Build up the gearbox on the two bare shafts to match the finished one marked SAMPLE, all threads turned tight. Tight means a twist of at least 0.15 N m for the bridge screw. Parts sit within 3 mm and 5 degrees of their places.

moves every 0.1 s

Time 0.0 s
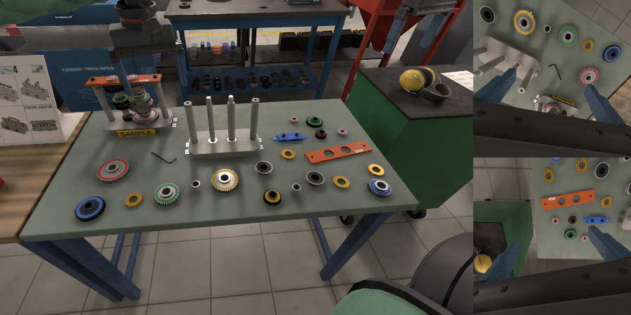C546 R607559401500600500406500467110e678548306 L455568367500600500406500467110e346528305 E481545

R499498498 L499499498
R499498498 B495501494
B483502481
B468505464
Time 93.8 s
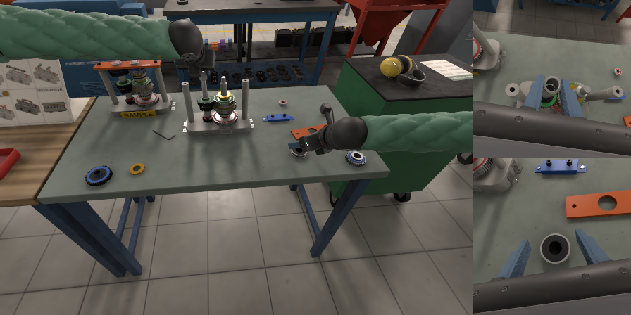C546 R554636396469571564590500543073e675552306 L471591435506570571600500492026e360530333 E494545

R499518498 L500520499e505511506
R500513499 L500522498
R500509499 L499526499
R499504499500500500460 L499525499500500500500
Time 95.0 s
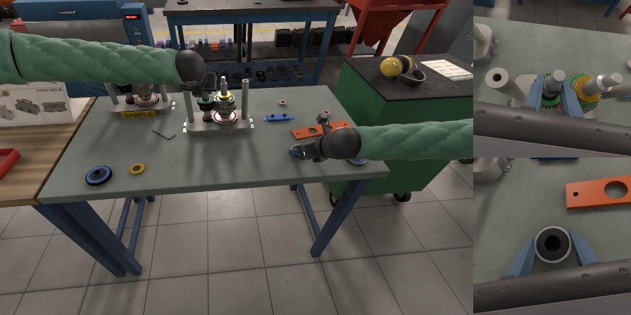C546 R553643396469571564590501543055e674555308 L471608435506571571600500492026e361538335 E494545

hold
hold
R499490499 L499499499500500500512
R498481499
R492473503500501499500e493488510
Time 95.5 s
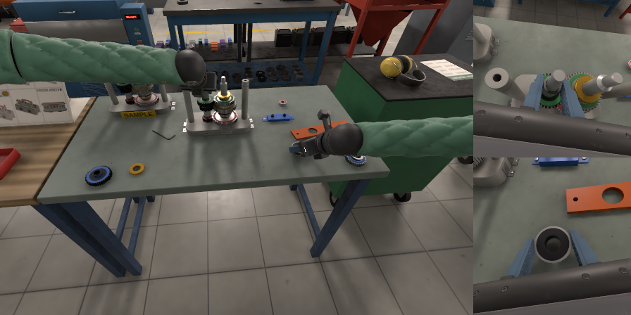C546 R553640396469571564590501543055e674554307 L471608435506571570600500492027e361537335 E494545

R484467508e488486518 L499498498
R475466513500502500500e481486527 L498495491
R470468517500503500500e477484533 L497491482
R468469518e473484535 L494491473
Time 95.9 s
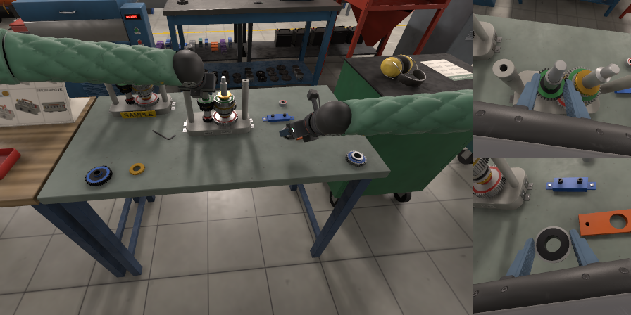C546 R543625403472571564592500540055e668547316 L470606430506571570600500492038e359537334 E494545

R468469517501502500500e473484533 L489492469
R468469518501503500500 L481500466500502500500
R468469518500503500500 L472509466500503500527
R467470518500502500500 L465515466500503500500e467512472
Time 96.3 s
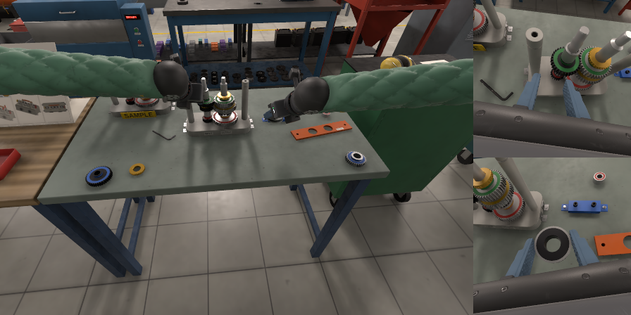C546 R529613411474571566593500536055e658540328 L461608416508570571599500489038e348538325 E494545

R468469519501502500500e468483528 L465516467499503500500e468511471
R470471518501503500500e468482527 L466516468499503500500e470512470
R470469518 L466516467500503500500e470512468
R469471517500502500500 L465517467500504500500e469513464
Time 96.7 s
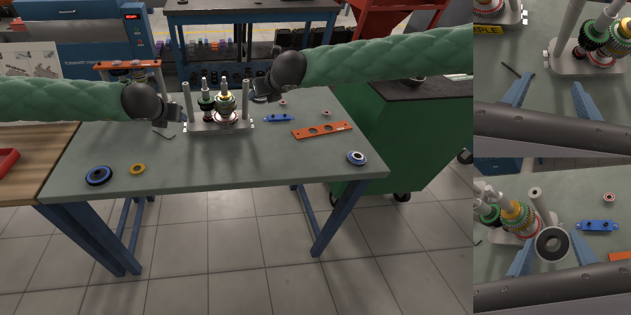C546 R516601419476571567594500534055e646532338 L447615402511571570599500484065e334542310 E494545

R469470518500503500500 L465517467500504500500e472514463
R467472519500503500500 L465517467500503500500e472512461
R467475519501503500500 L467516468500503500500e475513461
R468479519501503500500 L467515468500503500500e477513459
